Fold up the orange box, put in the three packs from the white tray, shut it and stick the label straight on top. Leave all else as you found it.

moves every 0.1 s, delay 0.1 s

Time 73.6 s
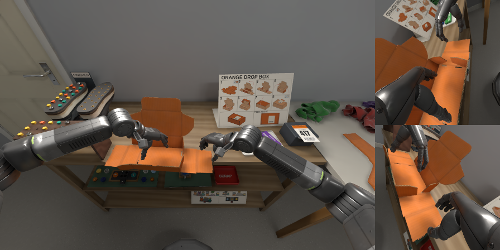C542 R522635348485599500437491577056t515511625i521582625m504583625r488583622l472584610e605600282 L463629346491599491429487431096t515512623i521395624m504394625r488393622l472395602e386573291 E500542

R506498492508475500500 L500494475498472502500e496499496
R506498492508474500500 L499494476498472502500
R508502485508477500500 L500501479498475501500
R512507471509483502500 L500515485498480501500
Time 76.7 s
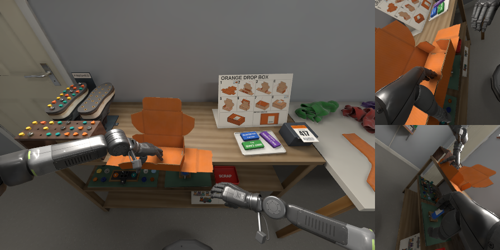C542 R534670312470592524416462538056t515511625i521582625m504583625r488583622l472584610e623597251 L456646342490599493425488435096t515512623i521395624m504393625r488393622l472395602e382575286 E500542

R500500502
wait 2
Rt501500500i500502500
Rt522512500i501512499m500507501r500501500 Lm500496501
Rt546535490i502532493m500528501r499512500l498505498
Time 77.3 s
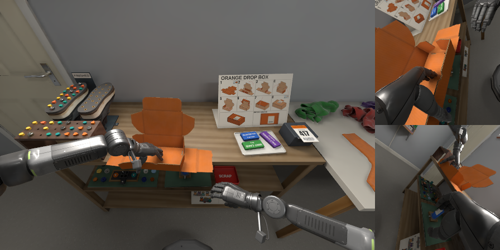C542 R534670312470592524416462538056t515511625i521582625m504583625r488583622l472584610e623597251 L456647342490599493425488435096t516512623i521395624m504393625r488393622l472395602e382575286 E500542

Rt551557473i504548481m500551491r498530497l494518493
Rt528568458i504544476m500552482r496549484l491528486
Rt496560459i503523484m500536481r496541481l492526483
Rt484535475i502509492l494520483
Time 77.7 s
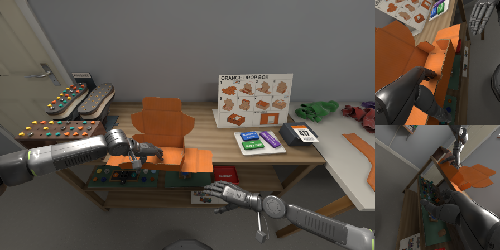C542 R534670312470592524416462538050t574567600i525631608m504633618r485616618l466603603e623597251 L456647342490599493425488435096t516512623i521395624m504393625r488393622l472395602e382575286 E500542

Rt485514492i501505494m500509491r499510491 Lm500496501
Rt492504500r500507494l498505494
Ri500503497r500505495 Lm500497501
Rr500503497
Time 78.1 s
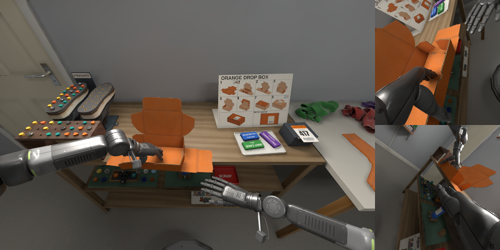C542 R535670312470592524416462538030t558602576i527642598m504652603r483642600l460622586e623597251 L456647342490599493425488435096t516512623i521395624m504393625r488393622l472395602e382575286 E500542

Rt499501499
hold
R498500506t501500499
R494500517500501500500t501500499 Lm499497501
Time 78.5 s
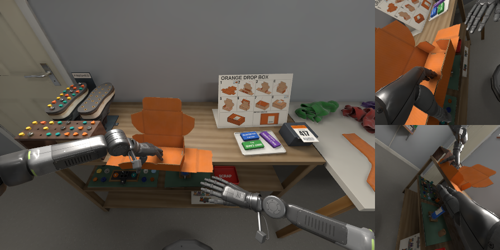C542 R534670312470592524416462538030t556604575i527644597m504653602r483645597l460623585e623597251 L456647342490599493425488435096t516512623i521395624m504393625r488393622l472395602e382575286 E500542

R490500529500502500500t500500499
R488500538500503500500
R488494537
R491481528
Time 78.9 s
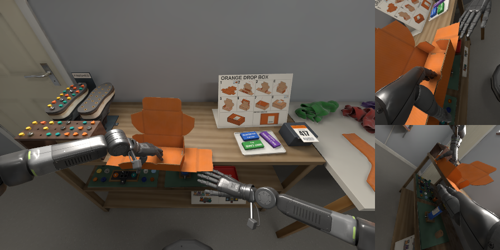C542 R531670323470592525417462540030t556604574i527644597m504653602r483645597l460622585e620600258 L456647342490599493425488435096t516512623i521395624m504393625r488393622l472395602e382575286 E500542

R492470520499499502500
R489467519498495504500
R484470524496490505500m500501499 Lm500498501
R480475529496485506500i500500499
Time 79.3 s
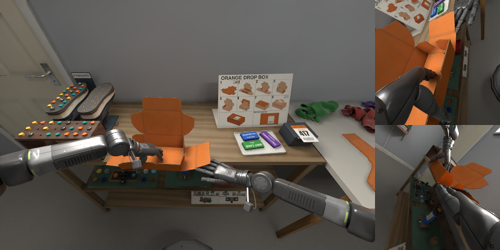C542 R527660331467592522416461538029t556604574i527643597m505652604r483645597l460622585e618598265 L456647342490599493425488435096t516512623i521395624m503393625r488393622l472395602e382575286 E500542

R477478531497481506500i500501499m500503497 Lm501498501
R477480531498480504500i500500499e469510537
R480478527499481502500m499504495e472500537 Lm501498501
R488474520500486501500e483493529
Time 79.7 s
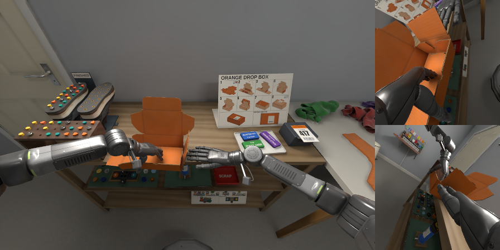C542 R518651342457590509412456518029t556604574i527643597m505652603r483645597l460622585e608602276 L456646342490599493425488435096t516512623i521395624m504393625r488393622l472395602e382575286 E500542

R495471514500491501500 Lt499501500m501499501
R500475508500495500500 Lm500499501
R500481505500497500500i500500501
hold
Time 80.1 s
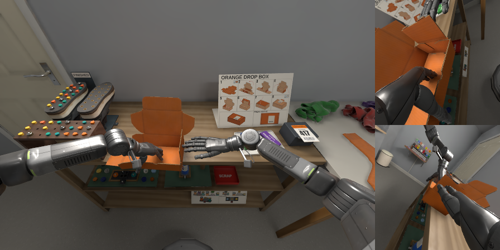C542 R516640346456590504411456506030t556604574i527643596m504654601r483645597l460622585e604599285 L456646342490599493425488435096t515513623i521395624m504393625r488393622l472395602e382575286 E500542

R500498502499499499500
Lt500498501m500500502
hold
R500501500m500500501
